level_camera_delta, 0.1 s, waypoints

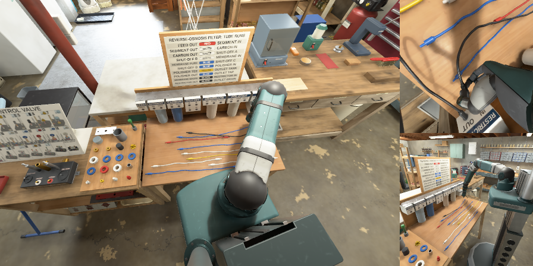R 405 902 677, 66 65 38, -69 72 -5, 3, tips 19 32 108, 19 54 109, 6 45 62. Base. Head -18 58. Camera 980, 0 85 53, 100 0 0

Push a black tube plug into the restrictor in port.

R499504525496488498497t498505495i503489493m500500500 B500500500 E497498
